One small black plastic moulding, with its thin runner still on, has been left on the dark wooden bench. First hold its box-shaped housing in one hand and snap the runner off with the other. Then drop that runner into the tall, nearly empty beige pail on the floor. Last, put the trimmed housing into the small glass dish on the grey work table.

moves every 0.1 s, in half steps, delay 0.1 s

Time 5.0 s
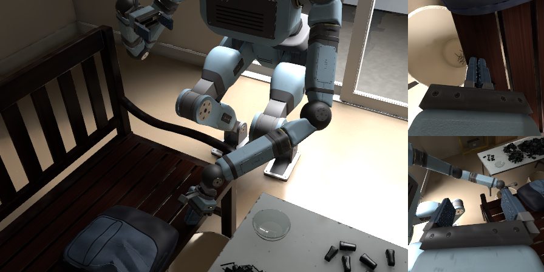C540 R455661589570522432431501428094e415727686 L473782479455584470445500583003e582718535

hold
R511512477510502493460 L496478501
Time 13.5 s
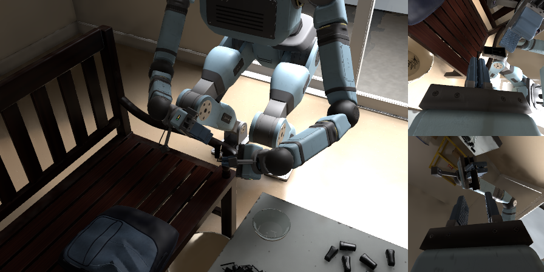C540 R492705496581525447516578561036e447718617 L504718483424543549514437576003e604717534

R520508488 L500498500500500500509
R538514478501500499500
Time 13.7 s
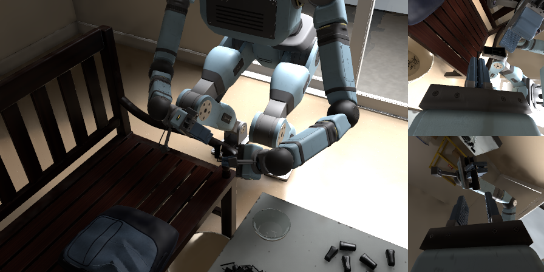C540 R494706495581525447516578560036e448718616 L504718483424543549514437576003e604717534

R543514475503502500500
R539512477
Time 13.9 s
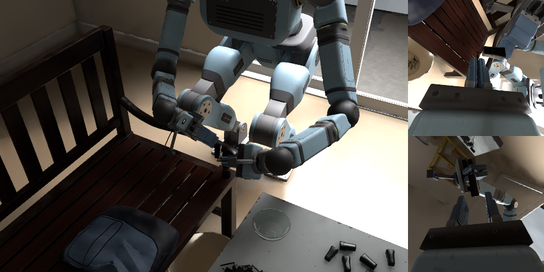C540 R497707493581525447517577561036e450718615 L504718483424542549514437576003e604717534

R532510481
R524508484
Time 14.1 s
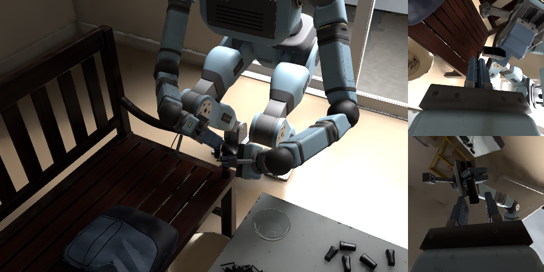C540 R502709490581525446517577561036e452717613 L504718483424543549514437576004e604717534

R513504490
hold
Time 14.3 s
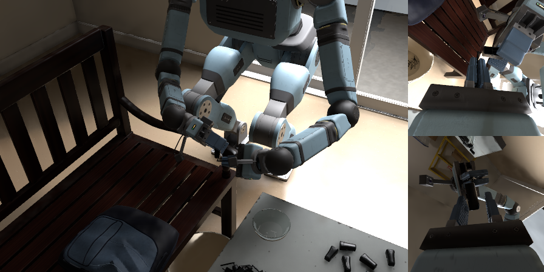C540 R504709488581525446517577561036e455715611 L504718483424543549514437576004e604717534

hold
R499500501
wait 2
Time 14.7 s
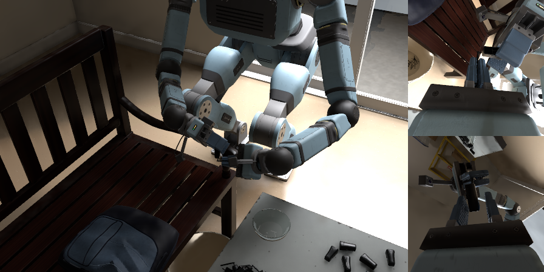C540 R504709489580525446517577561036e455716611 L504718483424543549514437576004e604717534

R500500500500500500472
hold
hold
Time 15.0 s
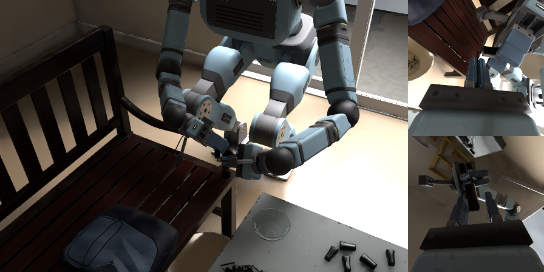C540 R504709489580525446517577561036e455716611 L504718483424543549514437576004e604717534

hold
hold
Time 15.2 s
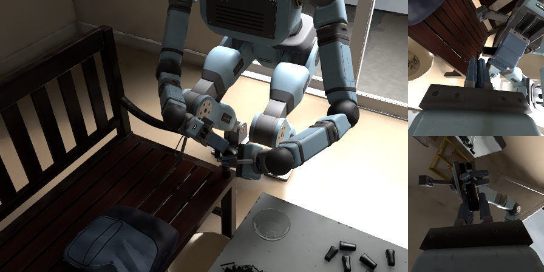C540 R504709489580525446517577561015e455716611 L504718483424543549514437576004e604717534

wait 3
L499502499500504503490
L499502499502510507500
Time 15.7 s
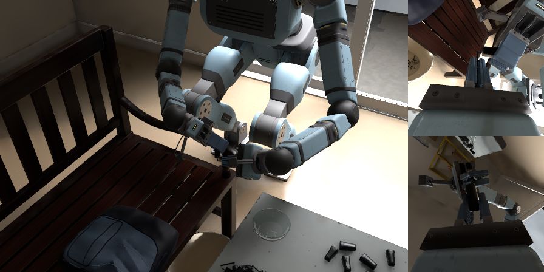C540 R504709489580525446517577561015e455716611 L504718483424542550515437576004e603717534

L497502497503516511500
L496504496504518515500
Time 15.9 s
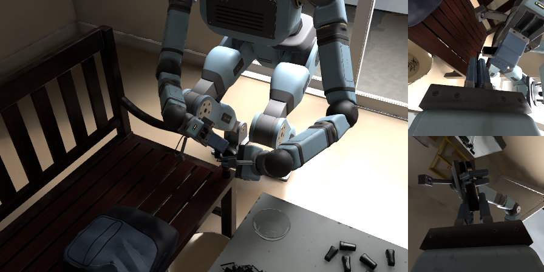C540 R504709489580525446517577561015e455716611 L504718482425540552519437575003e602717533

L496506496503520517500
L497508492503520517500
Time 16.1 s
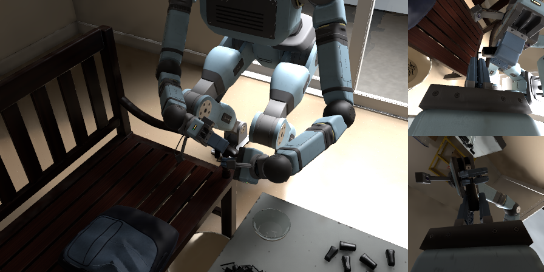C540 R504709489580525446517577561015e455716611 L503719482427535558528437573003e599716533

L497510486503514511500
L497516480501508504500
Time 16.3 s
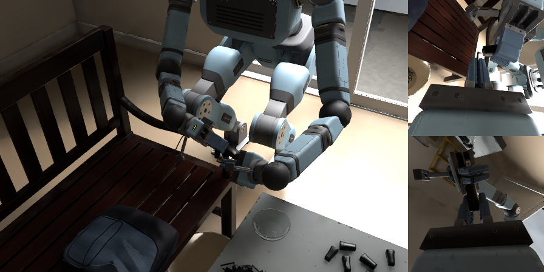C540 R504710488580525446517577561015e455715611 L503720481430528566540439568003e594714531

L500512483500502500500
L501508487
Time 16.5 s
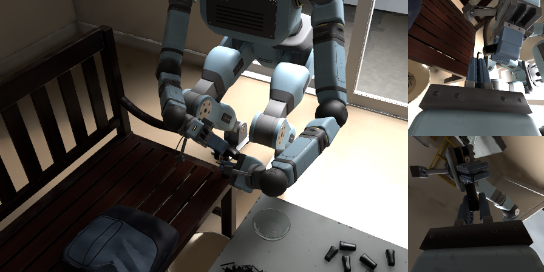C540 R504710488580525446517578561015e455715611 L502721480433526569544439566004e591713530

hold
hold
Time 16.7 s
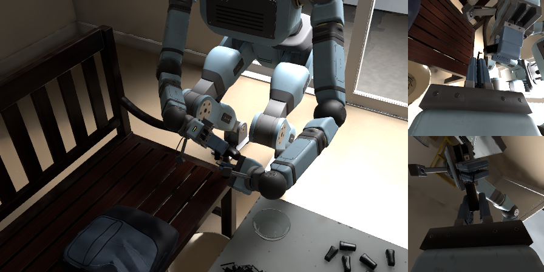C540 R504710488580525446517578561015e455715611 L502721480433526569545439566004e591713530

R497492509500490492500
R492492511498480484500
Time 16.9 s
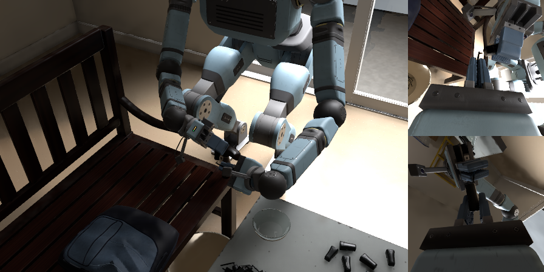C540 R504710488580525446517578561015e455715611 L502721480433526569545439566004e591713529

R489492511497476480500
R486492512497472477500
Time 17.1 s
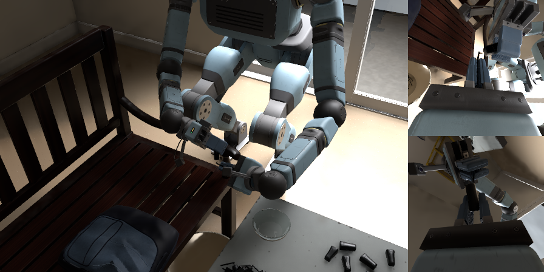C540 R503710488586518453517577561015e456714609 L502721480433526569545439566004e591713530

R485492510497470477500
R483494509495472479500
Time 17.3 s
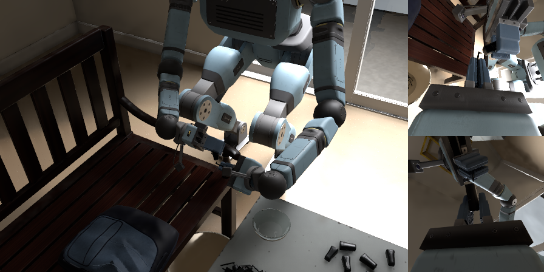C540 R501710489592510462517577562015e457710605 L502721480432526569544439566004e591713530

R486494509497476480500
R486494509497480483500
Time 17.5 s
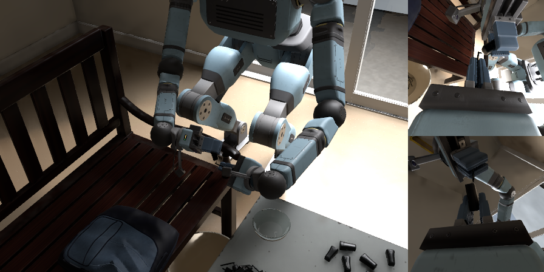C540 R500710489596501471517577562015e458707602 L502721480432526569544439566003e591713530

hold
R494494506500496497500
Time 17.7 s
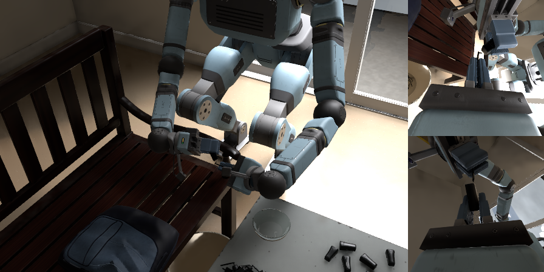C540 R499710490597497476518577562015e459705600 L502721480432526569544439566003e591713530

hold
hold
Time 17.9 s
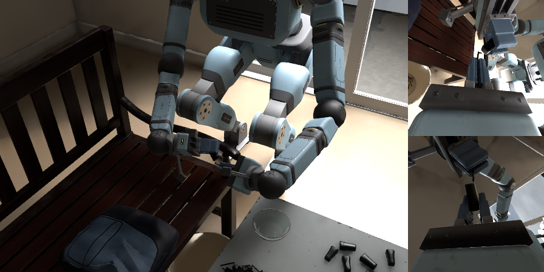C540 R499710490597495477518577562015e459704600 L502721480432526569544439566003e591713530

L507508487
R494494509 L508508486
R494494509501498501500 L507506487
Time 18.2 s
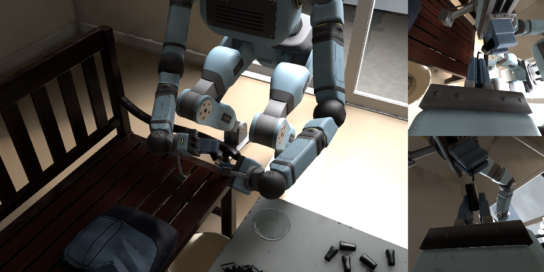C540 R498709490597495478518577562015e458705600 L502722479432526568543439567003e591713529

R497498506 L501502496
R500496503 L501504496
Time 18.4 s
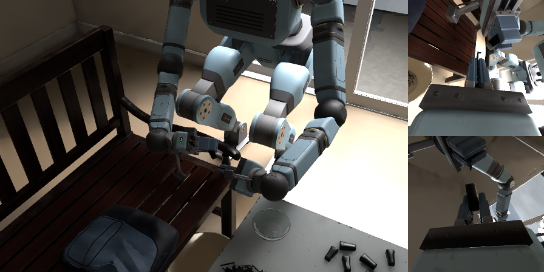C540 R498709491598496478517576562015e458705601 L503722478431527568542439567003e591713529

R499498501
hold
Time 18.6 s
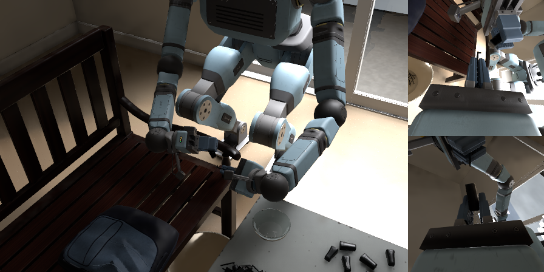C540 R498708491598496479517576562015e457706601 L503722477431527567542439567003e591712529

R499500501 L500500500
hold
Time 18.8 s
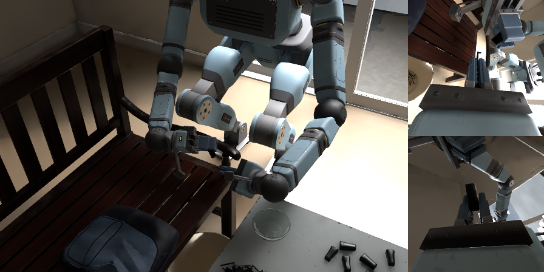C540 R498708491598496479517576562015e457706601 L503722477431527568542439567003e591712529

hold
R500498494479506510500 L506490506508490486500
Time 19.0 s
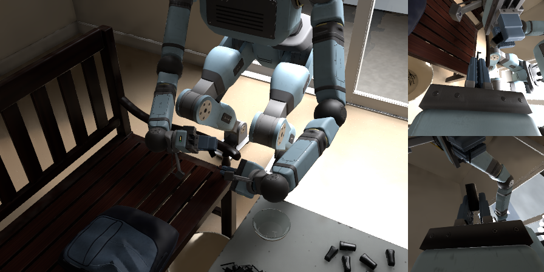C540 R498708491598496479517576562015e457706601 L503723477431527568542439567003e591712529

R500496492458514520500 L511480508517480471500
R498492490445516531500e497520517 L517474511522472460500
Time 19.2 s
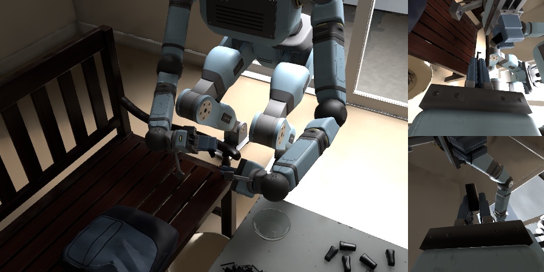C540 R498708491597499476514584553015e457707602 L504721478430530565533433566003e595714530

R496494487437518539500e497520517 L519474512528466454500
R497492486433516544500 L516484512530456454500
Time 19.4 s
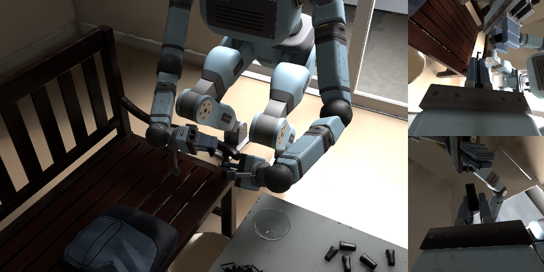C540 R497707489595505469506595532015e457709604 L506718479428536560514423563003e601714531

R497492486433514546500 L510492513532450456500
R497492486434512551500 L504506513532446461500
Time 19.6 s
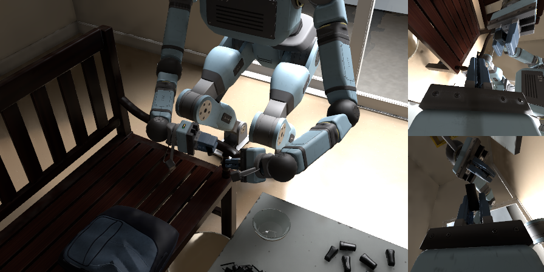C540 R497706488592510463494599513015e456710605 L507717481426541553495418556003e604715532

R496492485436508555500 L499516510531442466500
R496492485439504558500 L494526509529438473500
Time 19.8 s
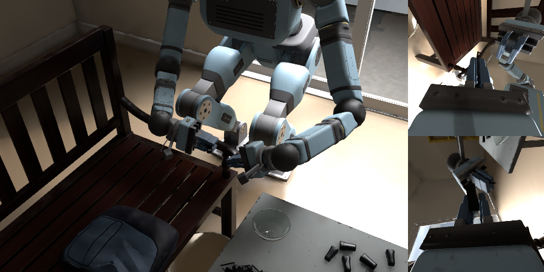C540 R497706486586519453470594483015e453711607 L507718482422548540467414539003e612717535

R496492485442502560500e483498503 L492534509528438477500
R496492487446500562500 L489544509525438480500
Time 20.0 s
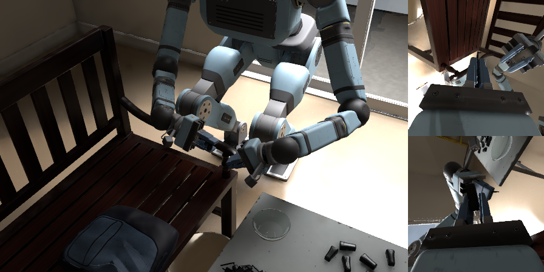C540 R496705485582525449454583467015e451711607 L507720483420551530454414524003e614718537

R496490487449498564500 L485550507525436483500
R494492486453494566500 L483552506525434485500
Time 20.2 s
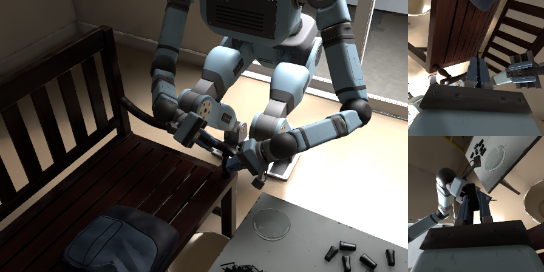C540 R496704483573534441433554449015e447709607 L505726484419557512443418499003e617722543

R494492486459490566500 L483556500525434488500
R494492489466488561500 L480560492527434487500
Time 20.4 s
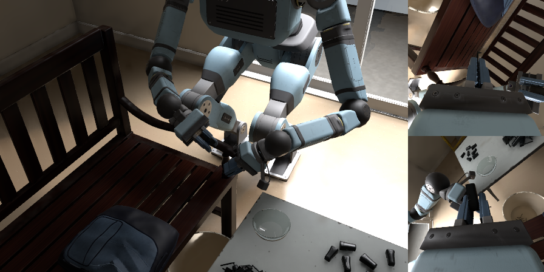C540 R495703481565541436425526440015e444706606 L503732484420560497442422476003e617726547

R496492490471488556500e480474489 L477564486529434487500
R497494492477488547500 L476566479531434488500
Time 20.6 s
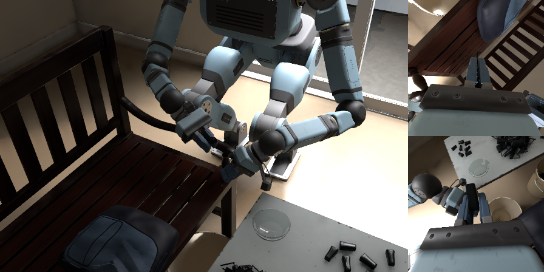C540 R494702480560546434424506435015e442704605 L501737484424564487445427459003e614728549

R498496493482490538500 L474568472531434488500
R496498496490494521500 L470570462531436488500
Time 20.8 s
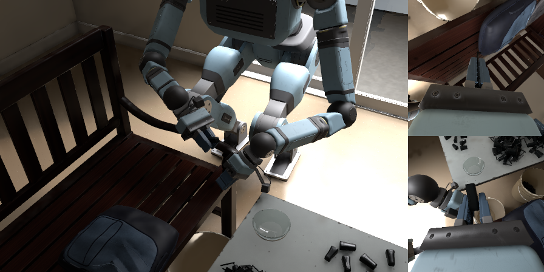C540 R494701479553551432429482432015e440701603 L498746481434570475458438434003e603733555

L468568458531442488500
R500500500 L470562454528448488500
